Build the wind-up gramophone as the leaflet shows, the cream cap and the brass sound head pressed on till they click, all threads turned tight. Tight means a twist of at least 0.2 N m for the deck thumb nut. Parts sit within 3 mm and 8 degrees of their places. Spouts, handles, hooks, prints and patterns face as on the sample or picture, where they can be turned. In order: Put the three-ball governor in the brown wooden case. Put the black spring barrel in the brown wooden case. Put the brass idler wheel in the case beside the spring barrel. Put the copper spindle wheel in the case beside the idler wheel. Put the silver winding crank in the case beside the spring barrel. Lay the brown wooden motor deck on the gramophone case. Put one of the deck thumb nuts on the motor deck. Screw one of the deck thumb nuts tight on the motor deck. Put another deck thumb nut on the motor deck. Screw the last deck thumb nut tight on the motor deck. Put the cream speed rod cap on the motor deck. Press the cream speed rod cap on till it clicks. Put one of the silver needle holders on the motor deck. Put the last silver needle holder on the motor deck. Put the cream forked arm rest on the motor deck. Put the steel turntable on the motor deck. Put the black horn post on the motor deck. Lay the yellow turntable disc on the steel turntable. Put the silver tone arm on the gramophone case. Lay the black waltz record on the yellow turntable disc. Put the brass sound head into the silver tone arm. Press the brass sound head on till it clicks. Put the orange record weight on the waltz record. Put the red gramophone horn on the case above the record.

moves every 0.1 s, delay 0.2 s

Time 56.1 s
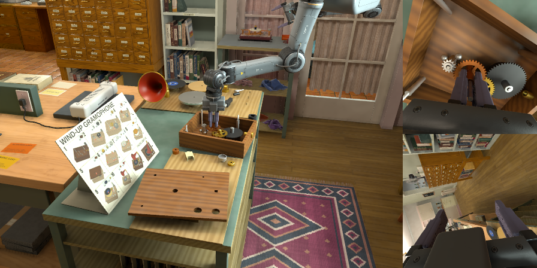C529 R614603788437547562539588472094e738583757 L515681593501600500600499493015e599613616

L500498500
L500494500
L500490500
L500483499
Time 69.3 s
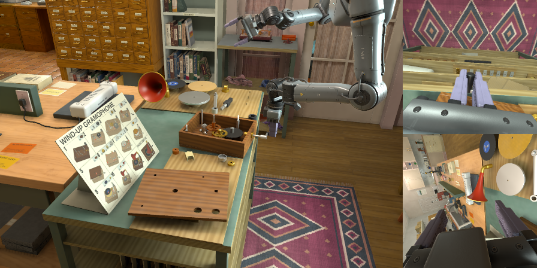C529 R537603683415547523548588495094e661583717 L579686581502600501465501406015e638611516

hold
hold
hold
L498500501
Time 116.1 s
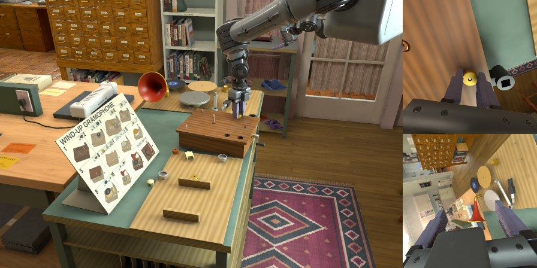C529 R584603670437547561539588473094e708583639 L544675606501600499583500556027e528571544

L500502501501554500500
L500502501501554500500
L500502500501554500500
L500502500501554500500
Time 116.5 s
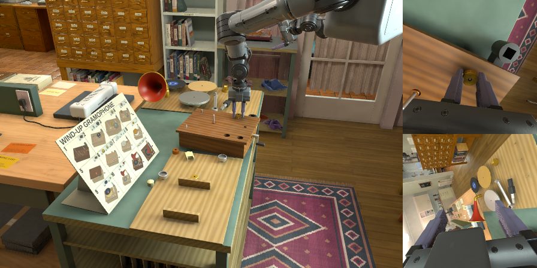C529 R584603670437547561539588473094e708583639 L544675606500600499597499478027e527564548

L500502500501554500500
L500502500501554500500e502489508
L500502500501554500500
L500502500502550500500
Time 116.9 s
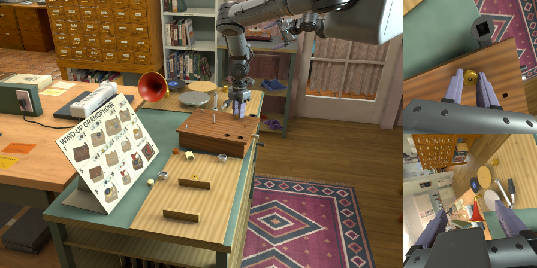C529 R584603670437547561539588473094e708583639 L544675606501600499550499414027e528558553

L500502500502542501500
L500502500501529501500
L500502500501513500500
L500502500501503500500
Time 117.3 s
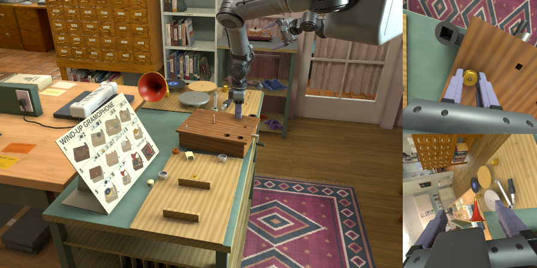C529 R584603670437547561539588473094e708583639 L544675606501600499479499402027e529552556

hold
hold
L500502500501500501510
L500502500501500501507
L500502500501499500500
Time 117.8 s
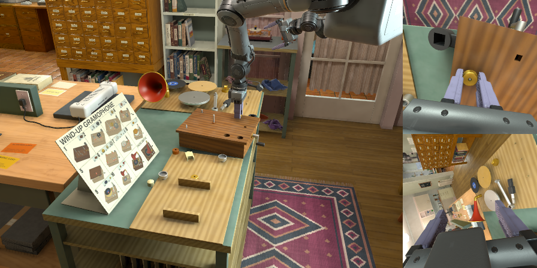C529 R584603670437547561539588473094e708583639 L544675606501600499467499405027e530551557

hold
L501499501
L501498501
L500498501500492500500
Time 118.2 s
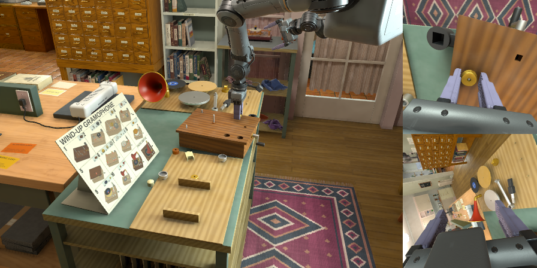C529 R584603670437547561539588473094e708583639 L543676606500600500468500405034e529551557

L500499500500479500500
L500500500500465500500
L500501500500454500500
L501500500500449500500
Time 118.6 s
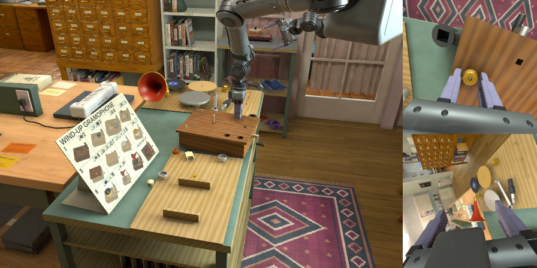C529 R584603670437547561539588473094e708583639 L543675606501600500482500402034e529552556

L501500500499448500500
L500500500499448500500
L500500500500448500500
L500501500500448501500
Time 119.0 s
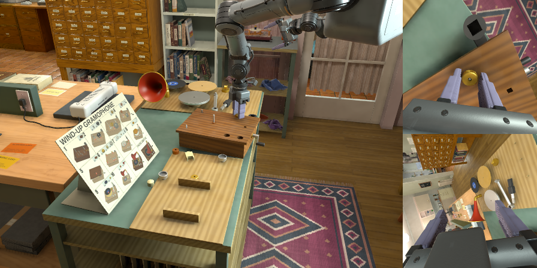C529 R584603670437547561539588473094e708583639 L544675606501600500553499415034e527559551

L500501500500448501500
L501500500500448500500
L499500500500447500500
L499500500500448500500
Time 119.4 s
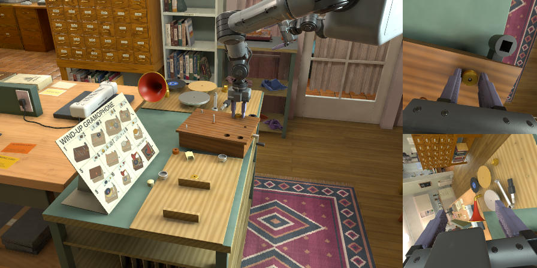C529 R584603670437547561539588473094e708583639 L544675606500600500598500478034e527565547

L501500500500448500500
L500500500500448500500
L500500500500448500500
L500500500500448500500
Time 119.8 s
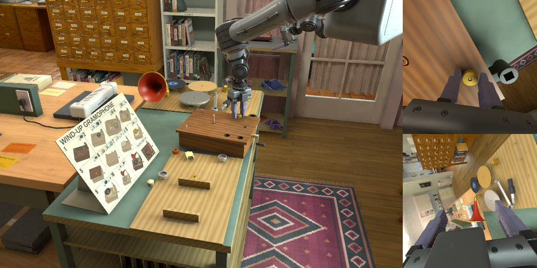C529 R584603670437547561539588473094e708583639 L544675606500600500584500555034e528572543

L500501500499447500500
L500501500499447500500
L501500501500448500500
L500500500500448501500
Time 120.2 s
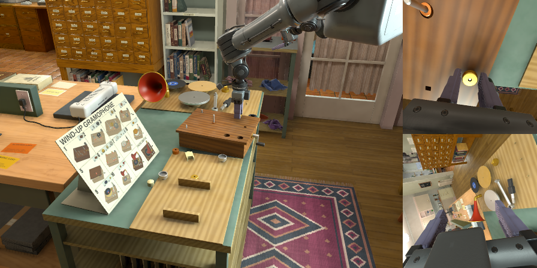C529 R584603670437547561539588473094e708583639 L543675606501600500519500598034e530578540

L500500500500448500500
L501500501500448500500
L500500500499448500500
L500500500500448500500
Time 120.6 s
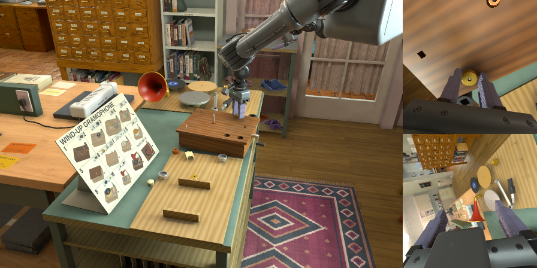C529 R584603670437547561539588473094e708583639 L544675606501600500443500582034e533583537

L500500500500447500500
L500500499500447500500
L500500500500448500500
L500500500500448500500
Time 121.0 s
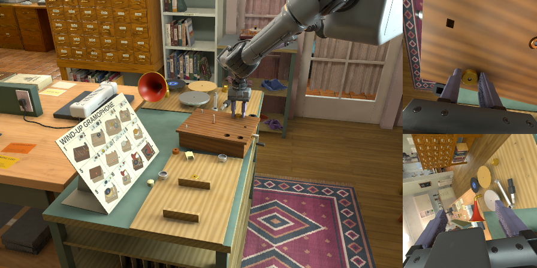C529 R584603670437547561539588473094e708583639 L543675606501600500401501517034e537588535

L500500501499448500500
L500501500499448500500
L501501500500448501500
L500500500500452501495
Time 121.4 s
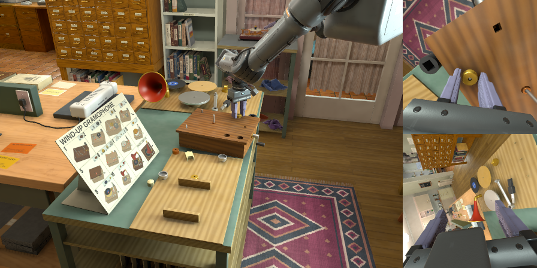C529 R584603670437547561539588473094e708583639 L543675606501600500419500442034e542593533

L500500500500459500500
L500500500500472500500
L500500500500488500500
L500500501500497500495
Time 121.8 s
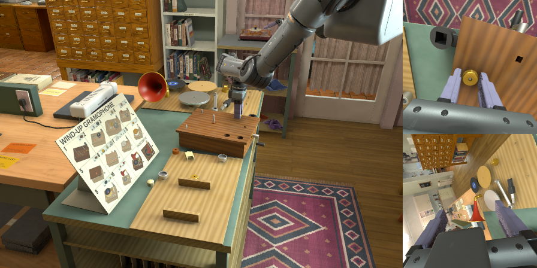C529 R584603670437547561539588473094e708583639 L544675606501600500477500403034e549598531

hold
L500500500500508500500
L500500500500522500500e489493502
L500500501500536500495
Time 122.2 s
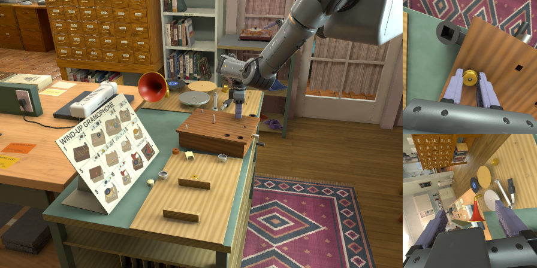C529 R584603669437547561539588473094e708583639 L544675606501600500489500401028e550599531

L500500501501546500500
L500500501501551500500
L500500501501552500500
L500501501501552500500
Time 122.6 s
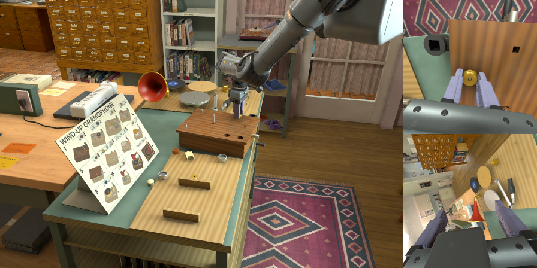C529 R584603670437547561539588473094e708583639 L544675606501600499443500418028e545595532

L500501501501552500500
L500502501501553500500
L500503501501553500500
L500503501501552500500
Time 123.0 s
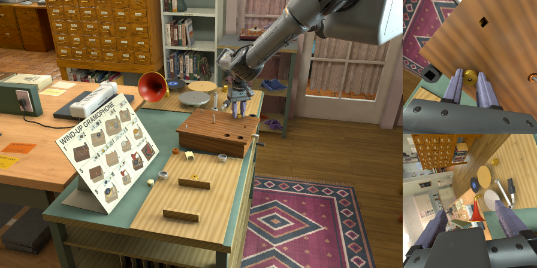C529 R583603669437547561539588473094e708583639 L544676606501600499401501483028e539590534

L500503501501552500500
L500503501501552501500
L500503501501552501500
L500503501501553500500
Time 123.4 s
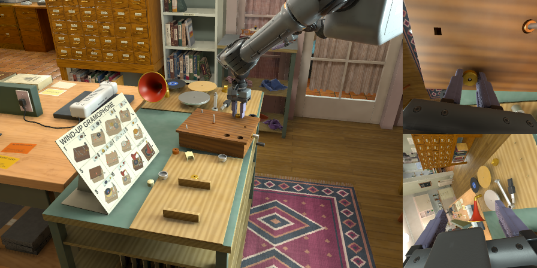C529 R583603670437547561539588473094e708583639 L544676606501600499419502559028e535585537

L500503501501553500500
L500503501502553500500
L500503501502552500500
L500502501502552500500
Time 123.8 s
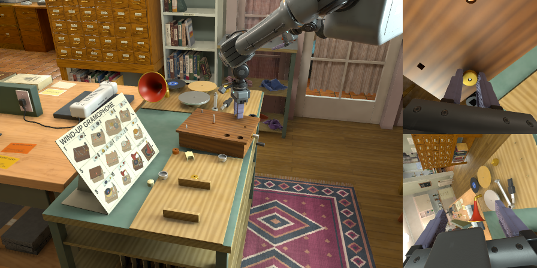C529 R584603670437547561539588473094e708583639 L544676606501600498485502599028e532580539

L500502500502552500500e492485506
L500502500501553500500
L500502500501553500500
L500502500501552500500
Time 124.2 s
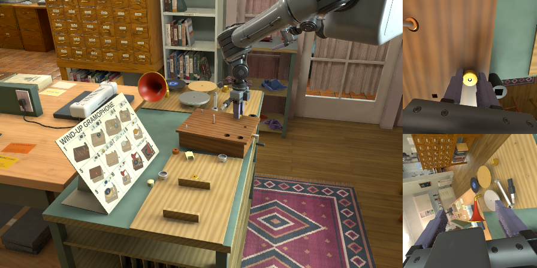C529 R584603670437547561539588473094e708583639 L544676606500600499560500580028e529574542

L500502500501552500500
L500502500501553500500
L500502500501553500500
L500502500501552500500
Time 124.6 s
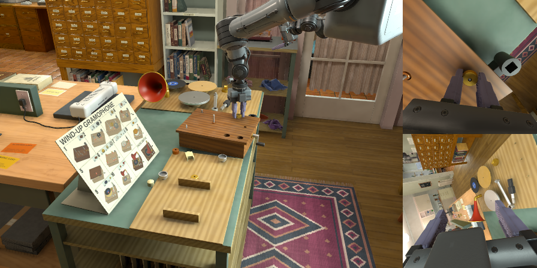C529 R584603670437547561539588473094e708583639 L544676606500600499599500513028e527568546

L500502500501552500500
L500502500501553500500
L500502500501553501500
L500502500501552501500
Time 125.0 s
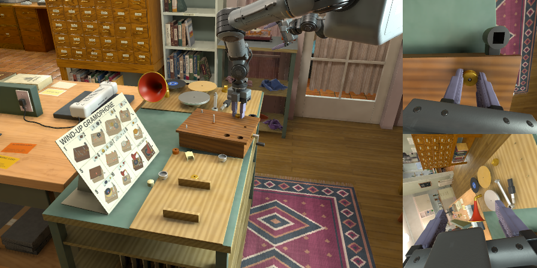C529 R584603670437547561539588473094e708583639 L544676606501600500579499438028e527562550

L500502500501553501500
L500502500501549501500
L500502500501541500500
L500502500501528500500
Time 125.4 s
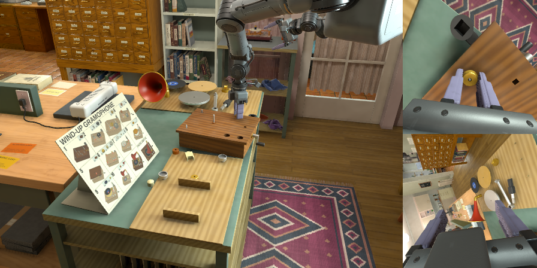C529 R584603670437547561539588473094e708583639 L544676606501600499510499401028e528555555

L500502500501513501500
hold
hold
L500502500501499500510
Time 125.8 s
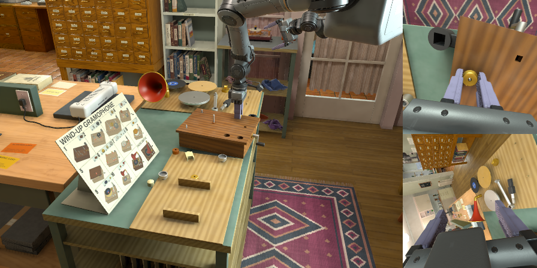C529 R584603670437547561539588473094e708583639 L544676606500600499468499405028e530551558

L500502500501499500506
hold
hold
hold
hold
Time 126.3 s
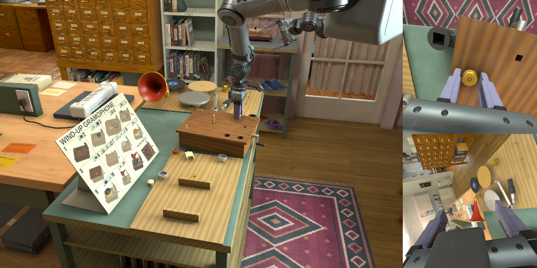C529 R584603670437547561539588473094e708583639 L543676606500600499468499405038e530551558

L501499501
L500498500
L500498500500493500500
L500499500500479500500
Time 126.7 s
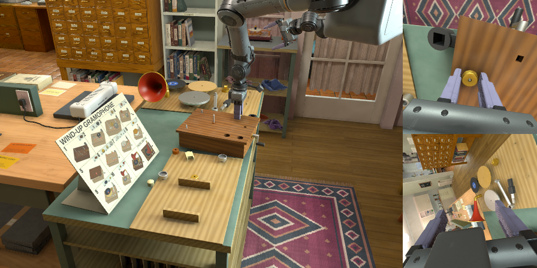C529 R584603670437547561539588473094e708583639 L544676606500600500468500405034e530551557

L500500500500465500500
L500501500500454500500
L501501500500449500500
L500500500500448500500
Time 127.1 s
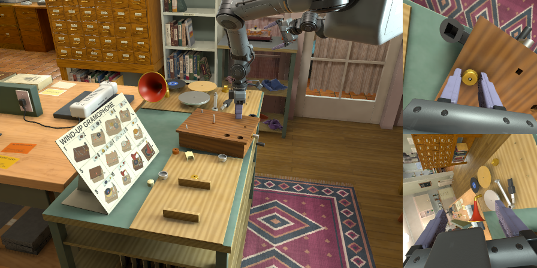C529 R584603670437547561539588473094e708583639 L543676606500600500506500400034e528553555

L500500500500448500500
L500500500500448500500
L500500500500448500500
L499500500499448500500
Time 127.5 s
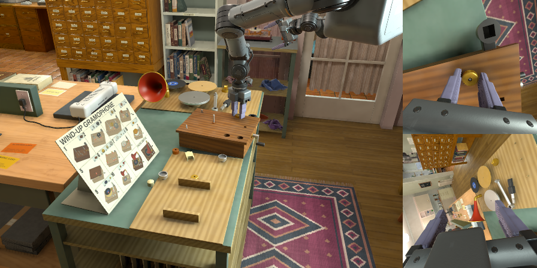C529 R584603670437547561539588473094e708583639 L544676606500600500575500434034e527560550

L500500500499447500500
L501501500500447500500
L500501500500448500500
L500500500500448500500
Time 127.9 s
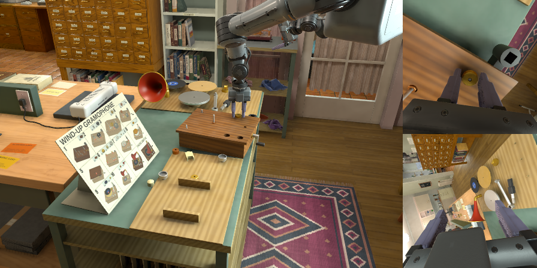C529 R584603670437547561539588473094e708583639 L543676606501600500600500508034e527567546

L500500501500448501500
L500500500500448501500
L500500500500447500500
L500500500500448500500
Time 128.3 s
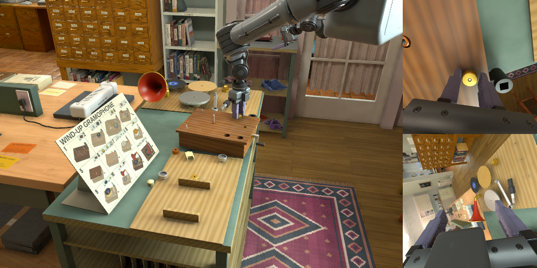C529 R584603670437547561539588473094e708583639 L543676606500600500564500577034e528573542

L500500500500448500500
L501500500500448500500
L500501500500448500500
L500500500500447500500
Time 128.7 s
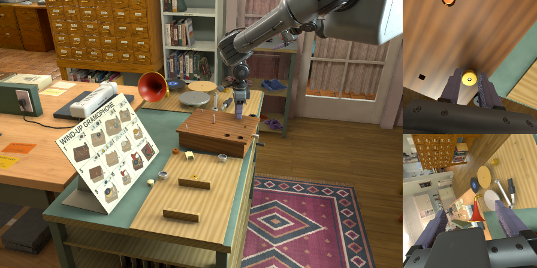C529 R584603670437547561539588473094e708583639 L543676606500600500490500599034e531579539

L500500500499448500500
L500500500499448500500
L501500501500448500500
L500501500500448500500
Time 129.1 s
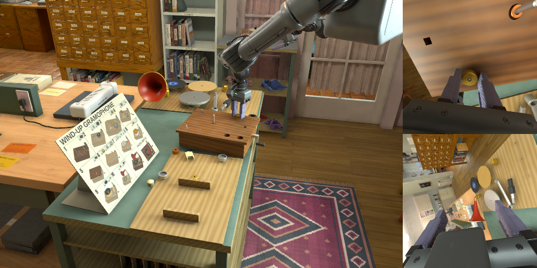C529 R584603670437547561539588473094e708583639 L543676606500600500422501562034e534584536

L500500500500447500500
L500500500500447500500
L500500500500448500500
L500500500500448501500e510509497
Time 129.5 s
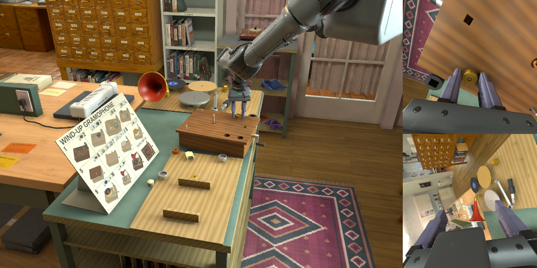C529 R584603670437547561539588473094e708583639 L543676606501600500401501487034e538590534

L500500500500448501500
L500500501500448500500
L501500500500452500495
L500500500500459500500
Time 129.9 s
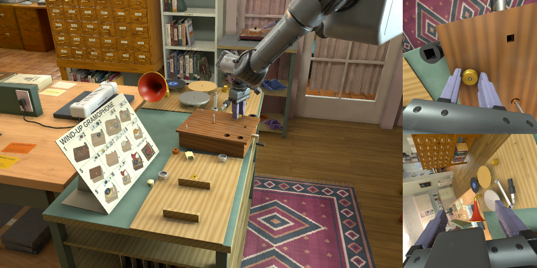C529 R584603670437547561539588473094e708583639 L543676606500600500440500420034e543594532

L500500500500472500500
L500500500500488500500
L500500500500497500495
hold
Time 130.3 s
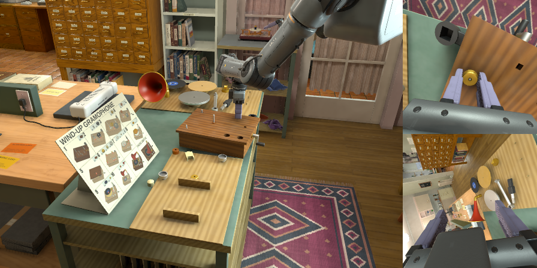C529 R584603670437547561539588473094e708583639 L543676606500600500487500401029e549598531

L500500500500508500500
L500500500500523500500
L500500501500537500495
L500500501500547500500
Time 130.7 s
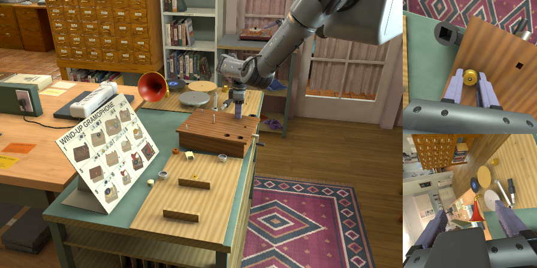C529 R584603670437547561539588473094e708583639 L543676606500600500479500402028e549598531

L500500500501552500500
L500501500501553500500
L500501500501553500500
L500502500500554500500
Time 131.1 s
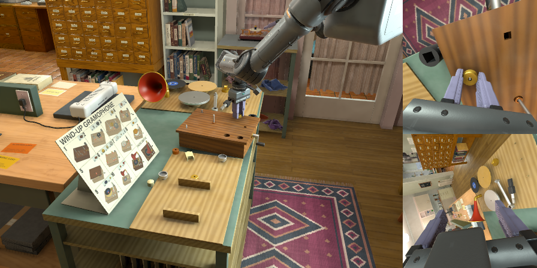C529 R584603670437547561539588473094e708583639 L543676606500600500420500440027e543594533

L500502500500554500500
L500503500501553500500e488487505
L500503500501554501500
L500503500501554501500
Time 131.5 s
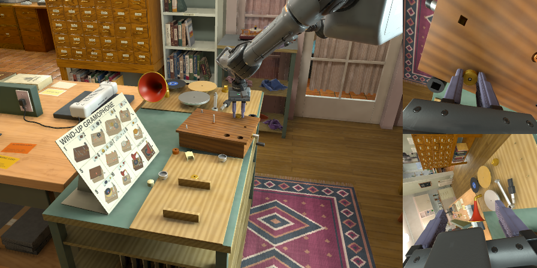C529 R584603670437547561539588473094e708583639 L544676606501600499401501517027e538589535

L500503500501553501500
L500503500501553501500
L500503500501554501500
L500503500501554500500
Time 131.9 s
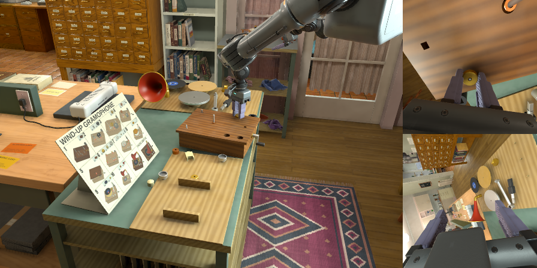C529 R583603670437547561539588473094e708582639 L544676606501600499444501583027e534583537

L500503500501554500500
L500503500501554500500
L500503501502553500500
L500503501502553500500
